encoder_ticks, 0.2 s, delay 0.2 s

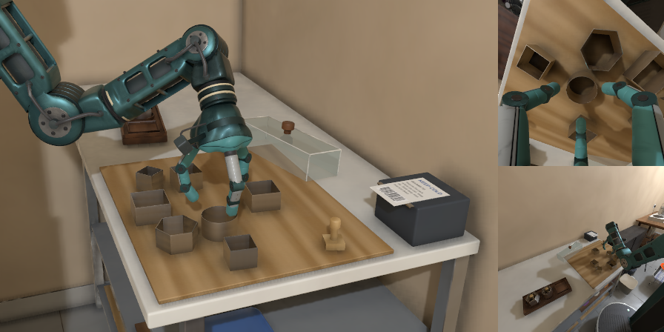R joints 65 22 100 -37 -102 -127, 204 -416 80, 1 0 -100, 68 73 0, 75, tips 0 -46 152, 40 23 152, -40 23 152. Torso joints 667. Camera -629 -808 541, 85 35 -40, 39 -92 2
2785,2304,3187,1623,887,609,75,0,-46,152,40,23,152,-40,23,152,667

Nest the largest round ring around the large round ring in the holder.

2787,2302,3173,1618,891,619,75,0,-45,152,40,23,152,-40,23,152,667
